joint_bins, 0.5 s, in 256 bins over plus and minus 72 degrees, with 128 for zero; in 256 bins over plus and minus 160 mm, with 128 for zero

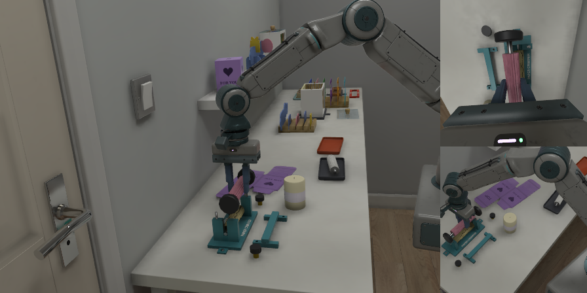R joints -18 41 19 83 -15 59 -60, 571 295 119, 1 0 -100, 98 18 1, 29. Torso joints 544. Base. Camera 122 1201 543, 46 -84 -30, -89 -45 -8

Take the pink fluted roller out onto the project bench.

125 112 129 167 128 104 140 43 128 128 128 128
